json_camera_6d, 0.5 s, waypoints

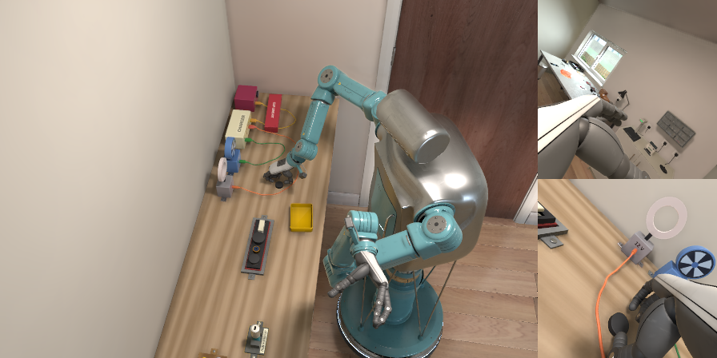R 40 16 2176, 4 64 77, -99 -10 14, 24, tips 16 20 107, 17 73 108, 6 44 75. L 193 289 1223, -60 71 -36, -78 -43 45, 96, tips 15 12 123, 21 -106 124, 4 -106 125. Base. Camera 1691, -4 -64 -77
{"right": {"position": [0.040, 0.016, 2.176], "rotation": [-0.166, 0.762, -0.625, -0.985, -0.103, 0.136], "gripper": 0.024, "thumb": [0.016, 0.020, 0.107], "index": [0.017, 0.073, 0.108], "middle": [0.006, 0.044, 0.075]}, "left": {"position": [0.193, 0.289, 1.223], "rotation": [-0.167, -0.555, -0.815, -0.781, -0.431, 0.453], "gripper": 0.096, "thumb": [0.015, 0.012, 0.123], "index": [0.021, -0.106, 0.124], "middle": [0.004, -0.106, 0.125]}, "base": [0.000, 0.000, 0.000]}

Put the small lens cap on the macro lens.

{"right": {"position": [0.041, 0.028, 2.187], "rotation": [-0.167, 0.758, -0.631, -0.985, -0.100, 0.140], "gripper": 0.019, "thumb": [0.017, 0.024, 0.107], "index": [0.017, 0.069, 0.108], "middle": [0.007, 0.044, 0.074]}, "left": {"position": [0.194, 0.288, 1.222], "rotation": [-0.167, -0.555, -0.815, -0.780, -0.431, 0.453], "gripper": 0.096, "thumb": [0.015, 0.012, 0.123], "index": [0.021, -0.106, 0.124], "middle": [0.004, -0.106, 0.125]}, "base": [0.000, 0.000, 0.000]}
